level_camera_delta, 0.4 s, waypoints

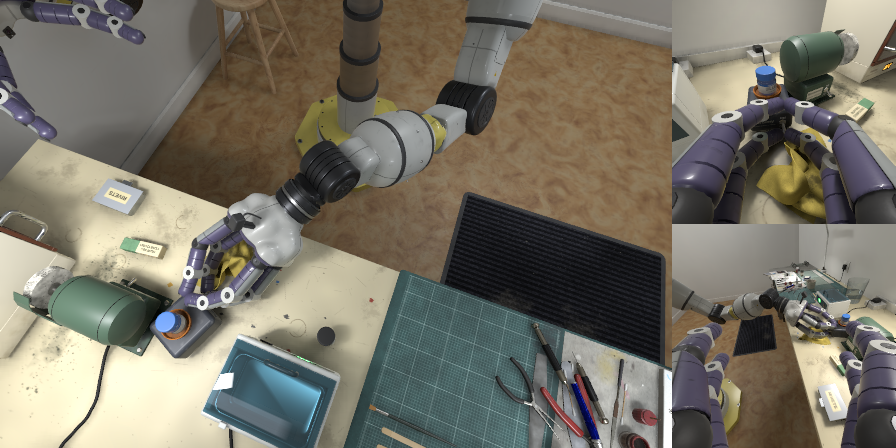R -434 406 452, 83 33 -44, -49 8 -87, 202, tips 29 -117 235, 29 116 235, -29 116 235, -29 -116 235. L -263 636 123, -74 37 -56, -61 0 79, 0, tips 29 11 236, 29 -10 236, -29 -12 234, -29 13 235. Camera 682, -1 92 38, 100 1 0

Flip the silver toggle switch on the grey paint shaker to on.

L501495501t500490495i500514494m500510496r500489496
